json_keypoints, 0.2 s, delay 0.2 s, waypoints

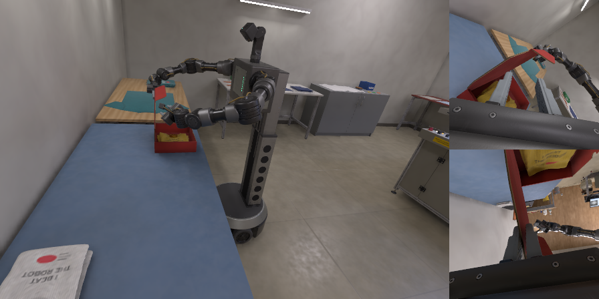R 656 -187 252, -1 94 -35, -100 -3 -5, 8. L 595 229 304, 34 -93 -15, -68 -35 64, 41. Base. Camera 622 1415 714, -27 -84 -46, -96 24 12
{"right": {"points": [657.2, -299.5, 293.7, 670.2, -186.4, 253.0, 641.8, -187.2, 251.6]}, "left": {"points": [553.8, 340.7, 321.5, 574.1, 218.5, 323.2, 615.6, 240.2, 283.9]}, "base": [0.0, 0.0, 0.000]}

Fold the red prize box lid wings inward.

{"right": {"points": [657.3, -300.6, 293.7, 670.7, -187.5, 253.0, 641.6, -188.4, 251.6]}, "left": {"points": [577.7, 350.5, 322.4, 582.2, 227.6, 310.8, 631.8, 245.6, 286.3]}, "base": [0.0, 0.0, -0.001]}
